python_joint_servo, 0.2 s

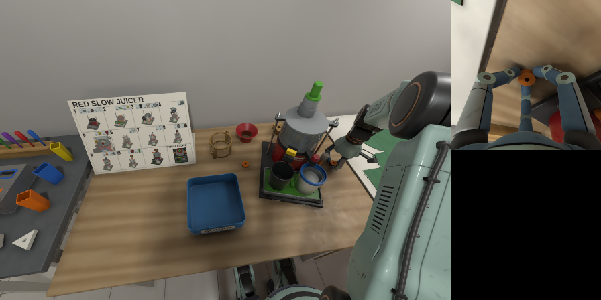R joints 36 36 89 9 46 -132, 424 -329 16, 0 0 -100, 1 100 0, 26, tips 0 -20 147, 19 11 147, -19 11 147. Torso joints 160. Base. Head -8 51. Camera 56 199 644, 62 -9 -78, -14 -99 0
arm.servo_j([0.633, 0.634, 1.553, 0.162, 0.802, -2.300])
arm.gripper.move(0.026)
arm.move_thumb(0.000, -0.020, 0.147)
arm.move_index(0.019, 0.011, 0.147)
arm.move_middle(-0.019, 0.011, 0.147)
torso.move(0.160)
base.move(0.000, 0.000, 0.000)
head.move(-0.139, 0.890)

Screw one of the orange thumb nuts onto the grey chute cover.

arm.gripper.move(0.011)
arm.move_thumb(0.000, -0.017, 0.145)
arm.move_index(0.015, 0.008, 0.145)
arm.move_middle(-0.014, 0.008, 0.144)
head.move(-0.136, 0.890)
